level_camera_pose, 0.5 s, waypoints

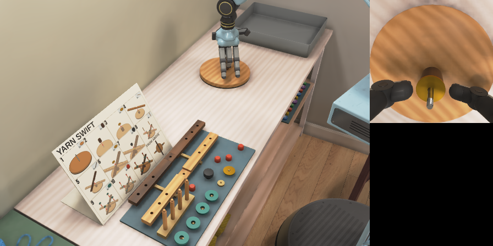R 177 937 1508, 1 100 3, 13 3 -99, 49, tips 0 -37 159, 30 114 166, 0 35 162, -30 111 167. Base. Camera 1006, 0 65 76, 100 1 0
R544734627501600503513503401049t500500500i500500500m500500500r500500500 B500500500

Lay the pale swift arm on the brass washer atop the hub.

R544722627501600503513503401049t500499501i500511490r500514490
